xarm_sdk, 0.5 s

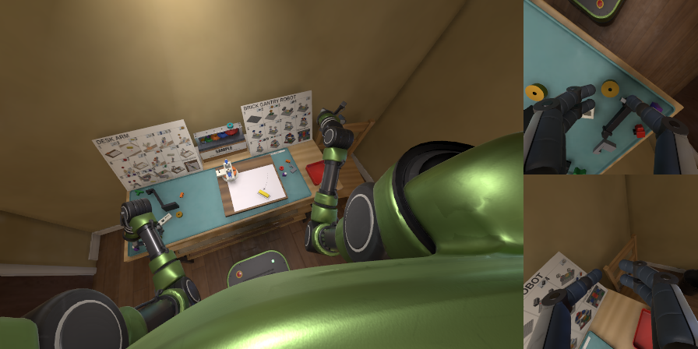R 566 -530 347, 51 -73 -45, -85 -50 -17, 24, tips 0 -21 146, 12 20 147, -12 20 146. L 401 397 57, 0 0 -100, -49 87 0, 43, tips 0 31 146, 12 -29 147, -12 -29 147. Base. Camera 96 -22 891, 47 -16 -87, -33 -94 0
right.set_servo_cartesian([565.9, -529.9, 346.5, -159.2, -61.5, -78.2])
right.set_gripper_position(160)
right.move_thumb(0.0, -20.8, 145.6)
right.move_index(11.5, 19.9, 147.0)
right.move_middle(-11.5, 20.2, 146.3)
left.set_servo_cartesian([401.5, 397.5, 57.0, -179.9, 0.1, -150.5])
left.set_gripper_position(291)
left.move_thumb(0.0, 30.9, 145.6)
left.move_index(11.5, -29.4, 146.7)
left.move_middle(-11.5, -29.4, 146.8)
base.move(0.0, 0.0, 0.0)

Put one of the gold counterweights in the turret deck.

right.set_servo_cartesian([566.1, -530.7, 347.0, -159.2, -61.5, -78.3])
right.set_gripper_position(158)
right.move_thumb(0.0, -20.7, 145.7)
right.move_index(11.5, 19.8, 147.0)
right.move_middle(-11.5, 19.9, 147.1)
left.set_servo_cartesian([401.6, 397.6, 36.9, -179.9, 0.0, -150.5])
left.set_gripper_position(271)
left.move_thumb(0.0, 29.2, 145.5)
left.move_index(11.5, -28.3, 146.8)
left.move_middle(-11.5, -28.4, 146.8)
